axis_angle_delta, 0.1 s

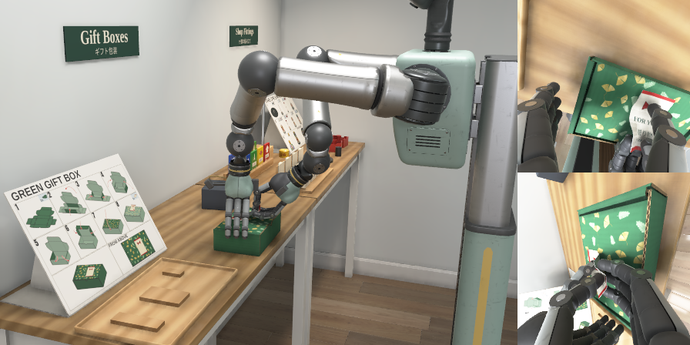R 509 28 876, 71 2 -70, -70 -3 -71, 0, tips 0 -8 144, 23 1 144, 0 8 148, -23 2 144. L 542 103 856, 2 -2 -100, 29 -96 3, 126, tips 0 76 144, 23 -72 147, 0 -72 146, -23 -72 147. Base. Camera -15 1545 1408, 32 -91 -25, -94 -33 2

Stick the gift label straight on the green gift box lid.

right position: 0.0 0.0 0.0; rotation: 0.31 0.86 0.41 0.1; gripper: 0.6; thumb: 0.0 -0.6 0.1; index: 0.0 0.7 0.1; middle: 0.0 0.6 -0.1; ring: 0.0 0.6 0.1
left position: -0.1 0.1 -0.8; rotation: 0.91 0.40 0.08 2.8; gripper: 11.5; thumb: 0.0 -0.5 0.2; index: 0.0 0.0 0.0; middle: 0.0 0.0 0.0; ring: 0.0 0.1 0.0
base: 0.0 0.0 0.0
